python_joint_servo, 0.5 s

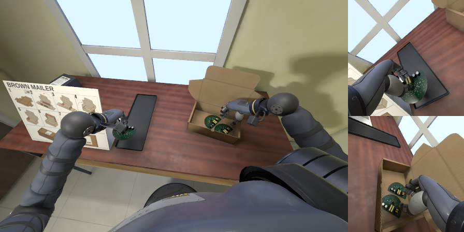R joints -31 51 34 136 64 -73 -1, 360 -356 933, 1 0 -100, 94 35 1, 32, tips 15 24 124, 21 70 125, 4 70 125, -13 71 122, -27 72 109. L joints 25 31 -31 131 30 -94 26, 452 123 935, 2 -1 -100, -92 40 -2, 15, tips 15 -33 124, 20 -63 126, 4 -63 125, -13 -58 121, -27 -59 109. Torso joints 705. Base. Head -16 54. Camera 120 -21 1406, 56 -16 -81, -28 -96 0
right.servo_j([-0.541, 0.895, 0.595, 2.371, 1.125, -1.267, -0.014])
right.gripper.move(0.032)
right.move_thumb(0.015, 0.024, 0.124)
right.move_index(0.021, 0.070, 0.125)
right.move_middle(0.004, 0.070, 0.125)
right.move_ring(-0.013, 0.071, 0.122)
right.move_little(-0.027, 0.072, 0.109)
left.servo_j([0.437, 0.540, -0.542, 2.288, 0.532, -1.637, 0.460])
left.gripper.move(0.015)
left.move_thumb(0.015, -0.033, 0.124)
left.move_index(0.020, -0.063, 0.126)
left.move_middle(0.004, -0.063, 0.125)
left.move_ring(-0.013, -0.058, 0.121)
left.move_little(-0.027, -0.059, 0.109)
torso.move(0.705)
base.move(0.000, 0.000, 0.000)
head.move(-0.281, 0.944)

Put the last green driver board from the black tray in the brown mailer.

right.servo_j([-0.545, 0.892, 0.600, 2.371, 1.127, -1.267, -0.019])
right.move_little(-0.027, 0.073, 0.109)
left.servo_j([0.439, 0.538, -0.543, 2.289, 0.531, -1.640, 0.462])
left.gripper.move(0.000)
left.move_thumb(0.016, -0.050, 0.118)
left.move_index(0.020, -0.053, 0.123)
left.move_middle(0.004, -0.059, 0.123)
left.move_ring(-0.013, -0.056, 0.121)
base.move(-0.002, 0.000, -0.033)
